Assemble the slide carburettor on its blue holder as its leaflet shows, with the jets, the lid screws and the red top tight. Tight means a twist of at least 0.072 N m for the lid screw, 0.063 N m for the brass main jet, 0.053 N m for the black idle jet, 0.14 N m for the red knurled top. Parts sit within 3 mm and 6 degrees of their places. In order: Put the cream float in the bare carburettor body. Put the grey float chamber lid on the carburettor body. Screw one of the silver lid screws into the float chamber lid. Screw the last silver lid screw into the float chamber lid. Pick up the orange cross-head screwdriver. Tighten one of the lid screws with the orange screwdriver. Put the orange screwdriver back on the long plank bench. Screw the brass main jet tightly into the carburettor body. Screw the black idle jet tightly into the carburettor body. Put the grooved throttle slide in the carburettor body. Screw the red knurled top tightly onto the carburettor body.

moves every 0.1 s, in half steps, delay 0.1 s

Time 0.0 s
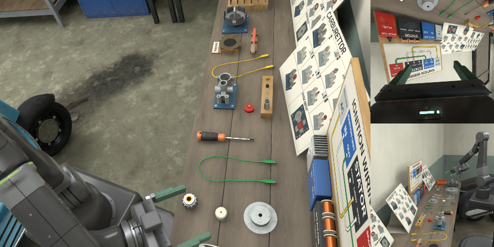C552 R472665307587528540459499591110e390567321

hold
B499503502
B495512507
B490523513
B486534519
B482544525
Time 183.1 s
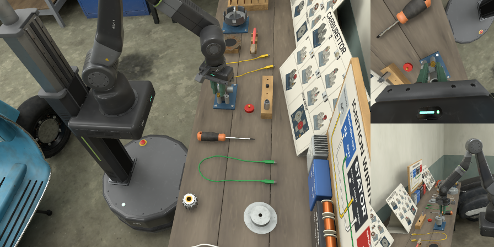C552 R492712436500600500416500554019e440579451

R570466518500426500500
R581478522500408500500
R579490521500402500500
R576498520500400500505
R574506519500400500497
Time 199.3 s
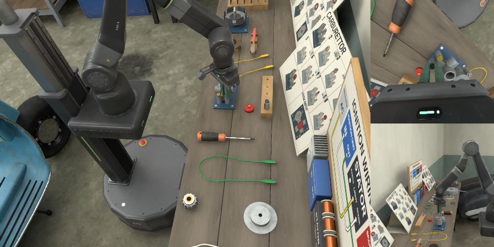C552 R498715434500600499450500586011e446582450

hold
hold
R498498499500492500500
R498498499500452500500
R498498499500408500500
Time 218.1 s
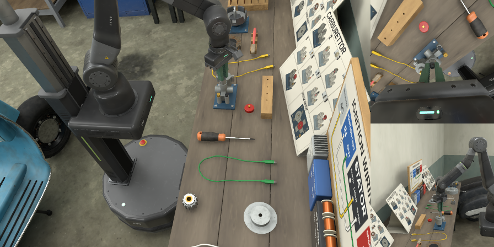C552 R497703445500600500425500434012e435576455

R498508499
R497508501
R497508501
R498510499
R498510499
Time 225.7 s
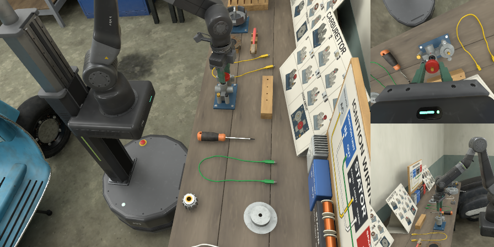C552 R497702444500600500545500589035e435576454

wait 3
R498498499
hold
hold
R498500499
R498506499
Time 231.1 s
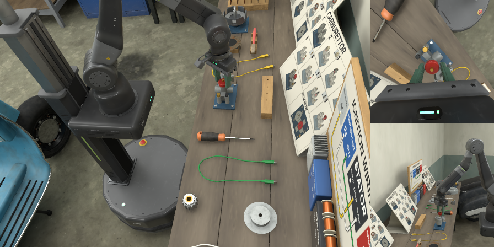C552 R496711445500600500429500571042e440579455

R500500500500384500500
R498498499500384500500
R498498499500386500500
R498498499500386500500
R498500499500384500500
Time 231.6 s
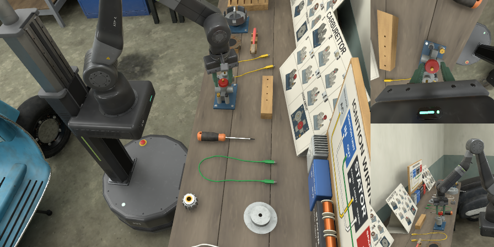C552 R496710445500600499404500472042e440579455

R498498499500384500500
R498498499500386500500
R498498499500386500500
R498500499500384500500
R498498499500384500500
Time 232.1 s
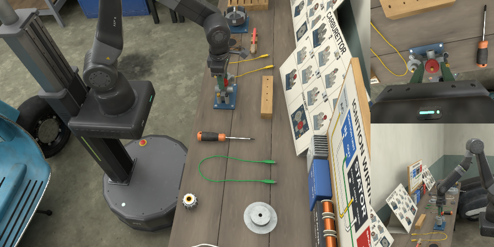C552 R496710445500600500481500402042e440579455

R500498500500386500500
R498498499500386500500
R498500499500384500500
R497498501500384500500
R497498501500384500500
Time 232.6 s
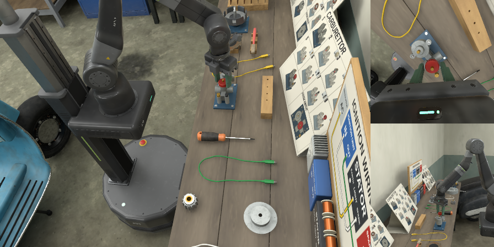C552 R496710445500600500578500438042e440579455

R498498499500384500500
R499500497500386500500
R498500499500386500500
R498498499501384498500
R498498499501384498500
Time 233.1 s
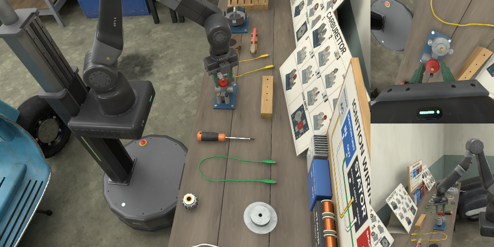C552 R496710445499600500591501541042e440579455

R498498499500394500460
R498498499500434500460
R498498499500476500460
hold
hold
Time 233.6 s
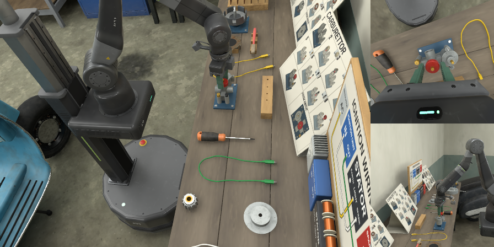C552 R496710445499600500540500592041e440579455

R498500499500500500490
R498500499500500500490
R498500499500500500490
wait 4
R498500499500550500500
R498500499500598500500
R498500499500614500500
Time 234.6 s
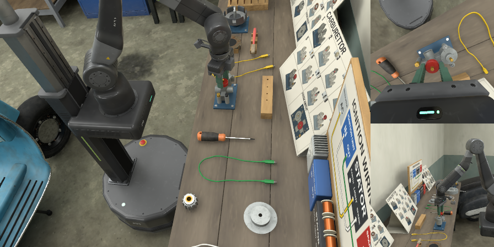C552 R496710445500600500562500578035e440579455

R498500499498614499500
R498500499498614499500
R498500499500616500500
R498500499500616500500
R498500499500616500500
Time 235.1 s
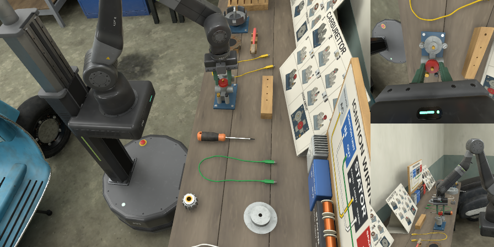C552 R496710445500600500598500482035e440579455

R496500499500616500500
R496500499500614500500
R496500499500614500500
R496500499500616500500
R496500499500616500500
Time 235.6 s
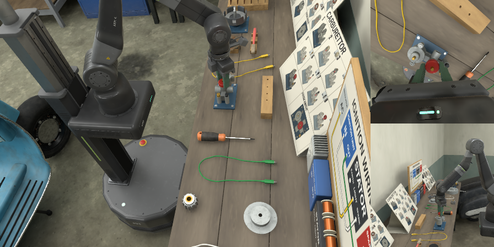C552 R496710445500600500530500404035e440579455

R496500499500616500500
R496500499500616500500
R496500499500616500500
R496500499500614500500
R496500499500614500500
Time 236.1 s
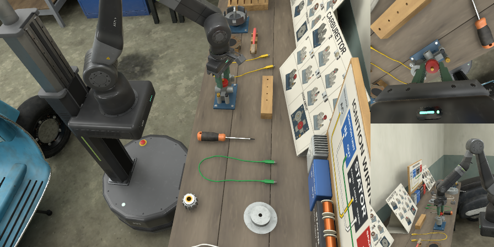C552 R496710445500600500429500430035e440579455

R496500499500616500500
R497500501500616500500
R497500501500616500500
R497500501500616500500
R498500499500614500500
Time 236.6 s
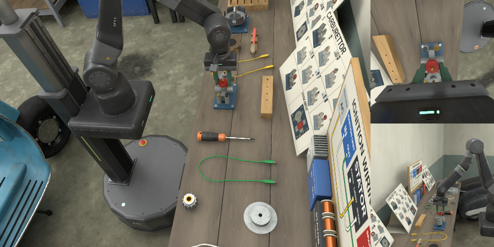C552 R496710445500600500405500531035e440579455

R498500499500606500515
R498500499500568500507
hold
hold
R498500499500500500500
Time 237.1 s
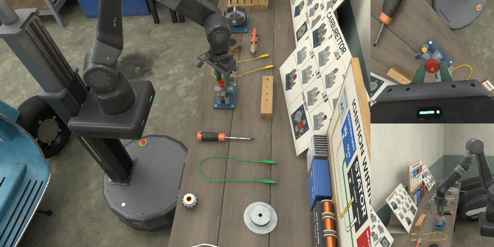C552 R496710445500600500441500581042e440579455

hold
R498500499500492500500
R498498499500452500500
R498498499500408500500
R497498501500388500500
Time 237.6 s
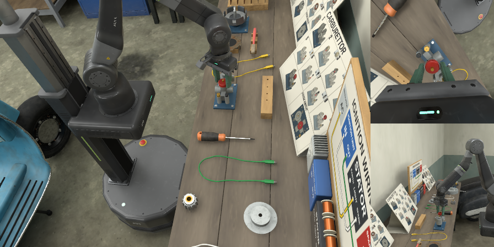C552 R496710445500600500423500564042e440579455

R497500501500384500500
R498500499500384500500
R499498497500386500500
R498498499500386500500
R498498499500384500500
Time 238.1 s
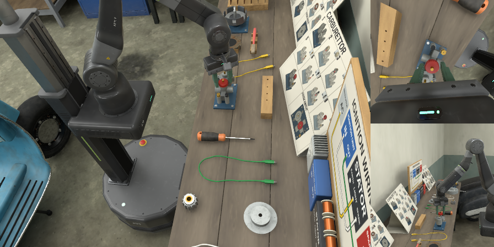C552 R496710445500600499408500461042e440579455

R498500499500384500500
R498500499500386500500
R498498499500386500500
R498498499500384500500
R498498499500384500500
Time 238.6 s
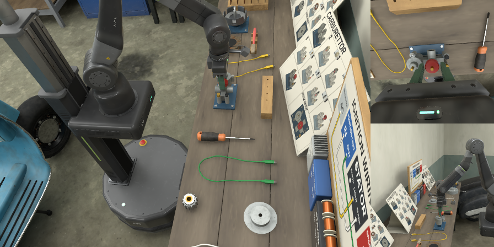C552 R496710445500600500492500400042e440579455

R498500499500384500500
R498500499500386500500
R498498499500386500500
R498498499500384500500
R497498501500384500500
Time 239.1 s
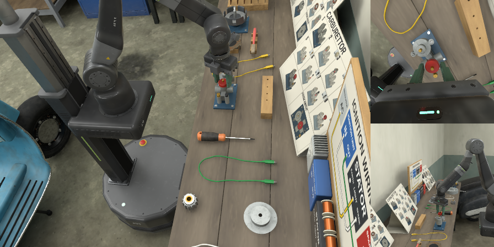C552 R496710445500600500585500447042e440579455

R497500501500384500500
R500500500500386500500
R500498500500386500500
R498498499501384498500
R498498499501384498500
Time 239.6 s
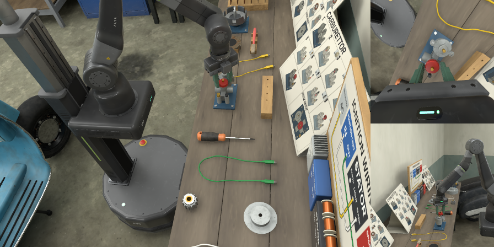C552 R496710445499600500586500550042e440579455

R498498499500394500460
R498500499500434500460
R498500499500476500460
hold
hold
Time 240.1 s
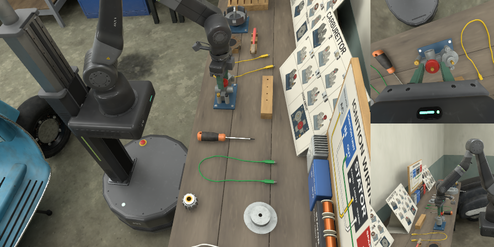C552 R496711445499600500540500592035e440579455

R498498499501500498490
R498498499500500500490
R498498499500500500490
hold
hold
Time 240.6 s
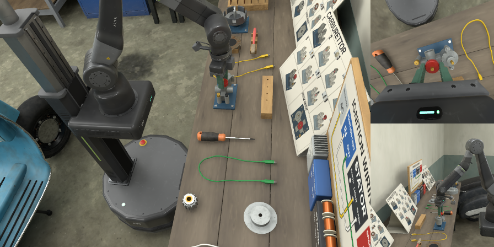C552 R496711445500600500540500592035e440579455

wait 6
R498498499500548500500
R498498499500596500500
R498498499500612500500
R498498499500612500500
R498498499500614500500
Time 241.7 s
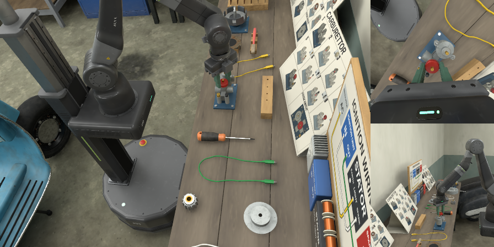C552 R496711445500600500588500547035e440579455

R498498499500614500500
R498498499500612500500
R498498499500612500500
R496498499500614500500
R496498499500614500500
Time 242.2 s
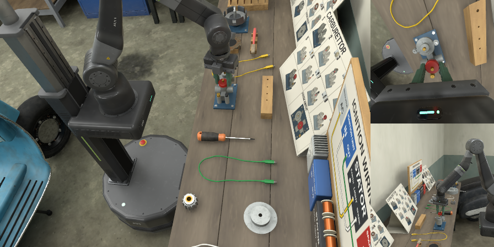C552 R496711445500600500583500445035e440579455

R496500499500614500500
R496500499500612500500
R496500499500612500500
R496500499500614500500
R496500499500614500500
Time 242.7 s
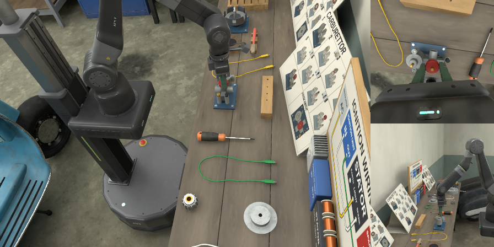C552 R496711445501600500492500400035e440579455

R496500499500614500500
R496500499500614500500
R496500499500612500500
R496500499500612500500
R498500499500614500500
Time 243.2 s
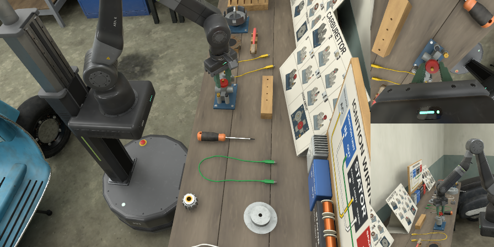C552 R496711445500600500409500460035e440579455

R498500499502614501500
R498500499500606500515
R498500499500566500507
hold
hold
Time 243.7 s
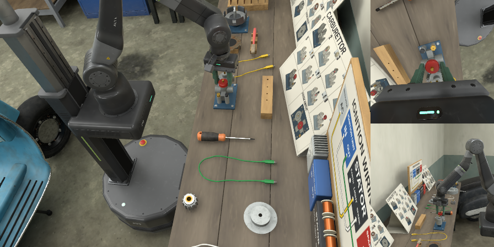C552 R496711445500600500408500540050e440579455

R497498501500500500500
hold
R498498499500492500500
R498498499500454500500
R498498499500412500500
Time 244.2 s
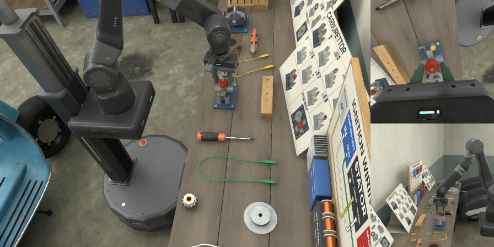C552 R496711445500600500406500534042e440579455

R498498499500392500500
R498500499500390500500
R498500499500390500500
R498498499500390500500
R498498499500390500500
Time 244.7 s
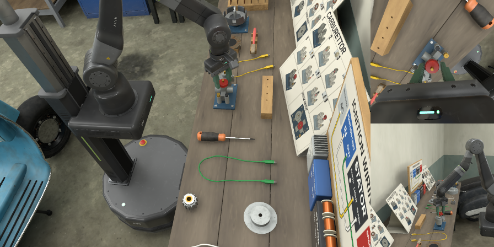C552 R496711445500600500421500439042e440579455

R498498499500390500500
R498498499500388500500
R498498499500388500500
R498500499500390500500
R498500499500390500500
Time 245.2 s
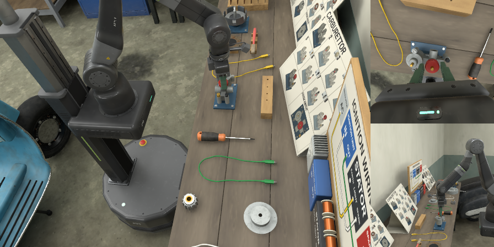C552 R496711445500600500514500401042e440579455

R498498499500390500500
R498498499500390500500
R498498499500390500500
R498498499500390500500
R498498499500390500500
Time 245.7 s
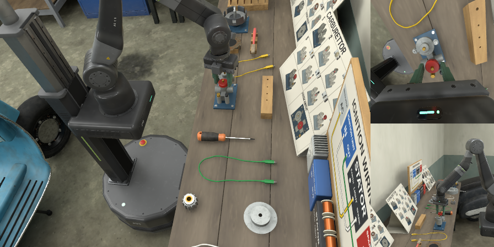C552 R496711445500600500592500462042e440579455

R498498499500388500500
R498500499500388500500
R498500499500398500460
R497498501500436500460
R497498501501478498460
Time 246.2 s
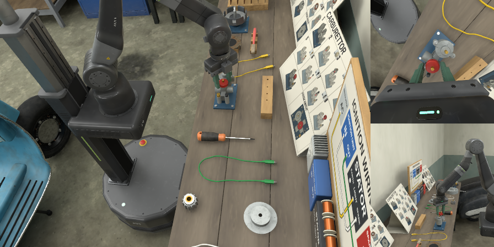C552 R496711445499600500583501556042e440579455

hold
R498500499500500500490
R498500499500500500490
R498500499500508500490
R498500499500548500500
R498500499500590500500
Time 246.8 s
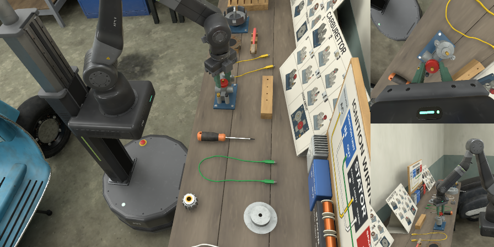C552 R496710445500600500585500553035e440579455

R498500499500610500500
R498500499500612500500
R498500499500612500500
R496500499500614500500
R496500499500614500500
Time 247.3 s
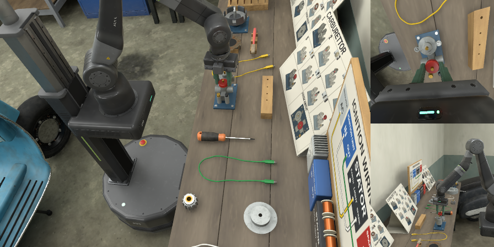C552 R496711445500600500589500455035e440579455

R496500499500612500500
R496500499500612500500
R496500499500614500500
R496500499500614500500
R496500499500612500500
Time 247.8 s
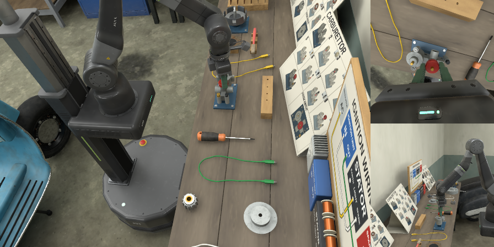C552 R496711445500600500503500400035e440579455

R496500499500612500500
R496500499500614500500
R496500499500614500500
R496500501500612500500
R496500501500612500500
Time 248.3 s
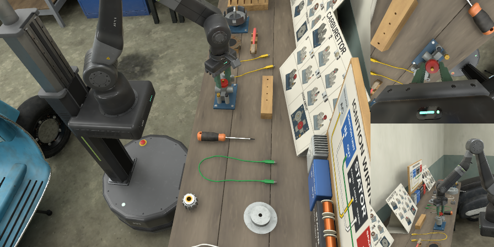C552 R496711445500600500414500449035e440579455

R496500501500614500500
R497500501500614500500
R498500499500606500514
R496500499500568500506
hold
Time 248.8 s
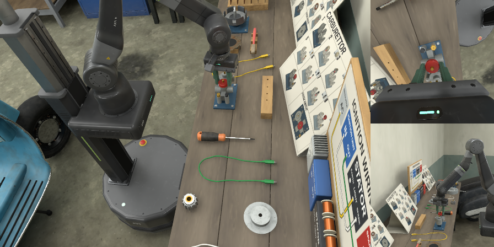C552 R496711445500600500410500544036e440579455

hold
R498498499
hold
hold
hold
R498476499501502498505
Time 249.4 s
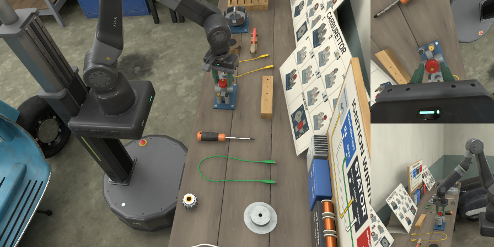C552 R496711445500600500412500548042e440579455

R498452499506502494540
R494438500523510480540
R490434499541518469540
R481438494551526466533
R475446488553532464500
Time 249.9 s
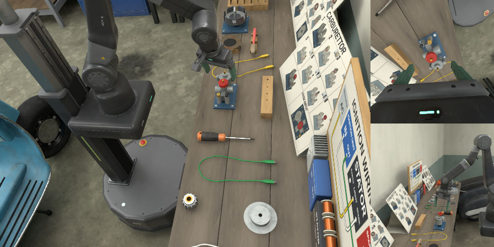C552 R495697445518596520418503557106e426572450

R467456479549538463500
R462462473542542465500
R466470475530536472500
R473480479517526480500
R485490489507514490500
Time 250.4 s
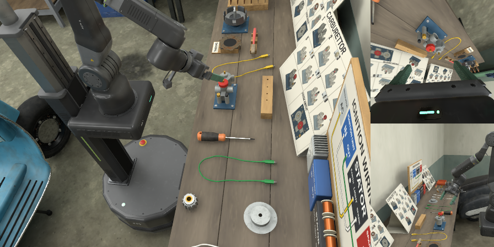C552 R486687439556573539443500582110e406568443

hold
hold
R500500500500500500500
R500500500
hold
